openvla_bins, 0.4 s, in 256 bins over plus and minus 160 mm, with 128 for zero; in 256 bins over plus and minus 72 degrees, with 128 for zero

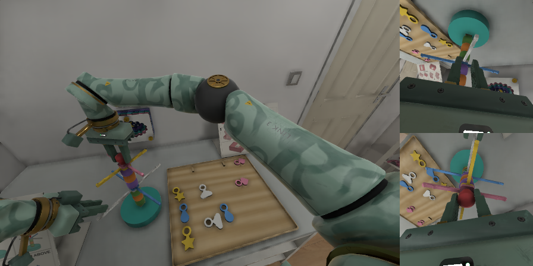R -248 79 444, 1 82 57, -99 -6 10, 31. L -300 220 420, 31 33 89, -88 -26 40, 20. Base. Head -27 34. Camera 616, 0 -82 -57

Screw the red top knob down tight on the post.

128 128 128 128 180 164 60 128 128 128 128 128 128 47 128 128 128 128 128
